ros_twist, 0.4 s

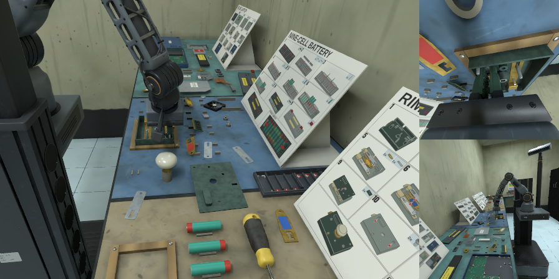R 12 -368 828, 33 1 -94, -1 100 0, 8. Base. Camera -700 -377 1225, 85 -14 -51, -14 -99 4

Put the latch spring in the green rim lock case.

twist: {linear: {x: 0.000, y: 0.000, z: 0.001}, angular: {x: 0.00, y: 0.00, z: 0.00}}
gripper: {position: 0.023}
cmd_vel: {linear: {x: 0.000, y: 0.000}, angular: {z: 0.000}}
